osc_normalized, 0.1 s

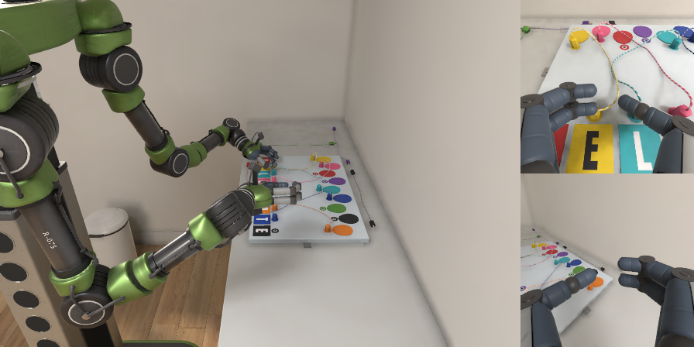R 554 46 1121, 83 55 -11, 56 -79 25, 25, tips 0 -22 129, 12 21 130, -12 21 131. L 522 574 909, 87 0 -50, -4 -100 -8, 24, tips 0 22 130, 12 -20 130, -12 -18 127. Base. Camera 500 -773 1629, -3 87 -50, 100 2 -3

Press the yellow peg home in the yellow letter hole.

[0.000, 0.000, 0.000, 0.000, 0.000, 0.000, 0.60, 0.000, 0.000, 0.000, 0.000, 0.000, 0.000, 0.000, 0.000, 0.000, -0.013, 0.002, -0.002, 0.000, 0.000, 0.000, 0.59, 0.000, 0.000, 0.000, 0.000, 0.000, 0.000, 0.000, 0.000, 0.000, 0.000, 0.000, 0.000]
